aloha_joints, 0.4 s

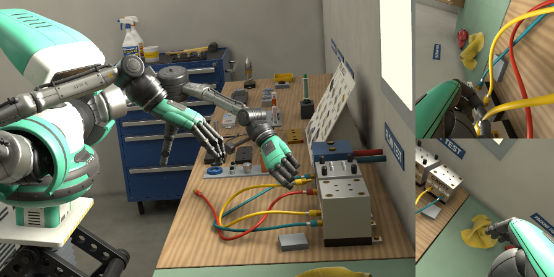R joints 8 116 27 124 101 -69 46, 437 -263 1143, 0 0 -100, 100 0 0, 96, tips 15 -12 123, 21 106 124, 4 106 125, -13 107 122, -28 104 102. L joints 107 37 -108 85 108 -29 -63, 642 57 944, 58 -1 -81, 1 100 0, 0, tips 18 -36 106, 19 -55 108, 7 -45 62, -10 -43 55, -22 -42 51. Torso joints 230. Base. Camera 646 -1456 1537, -14 95 -28, 99 11 -10
[1.863, 0.646, -1.883, 1.489, 1.891, -0.509, -1.102, 0.00, 0.018, -0.036, 0.106, 0.019, -0.055, 0.108, 0.007, -0.045, 0.062, -0.010, -0.043, 0.055, -0.022, -0.042, 0.051, 0.148, 2.023, 0.475, 2.162, 1.764, -1.200, 0.798, 1.00, 0.015, -0.012, 0.123, 0.021, 0.106, 0.124, 0.004, 0.106, 0.125, -0.013, 0.107, 0.122, -0.028, 0.104, 0.102, 0.230, 0.000, 0.000, 0.000]

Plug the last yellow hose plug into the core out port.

[1.710, 0.605, -1.784, 1.350, 2.002, -0.596, -1.316, 0.00, 0.020, -0.055, 0.095, 0.023, -0.037, 0.096, 0.007, -0.045, 0.063, -0.010, -0.043, 0.055, -0.022, -0.042, 0.050, 0.150, 2.021, 0.474, 2.163, 1.764, -1.202, 0.798, 1.00, 0.015, -0.012, 0.123, 0.021, 0.106, 0.124, 0.004, 0.106, 0.125, -0.013, 0.107, 0.122, -0.028, 0.104, 0.102, 0.230, 0.000, 0.000, 0.000]
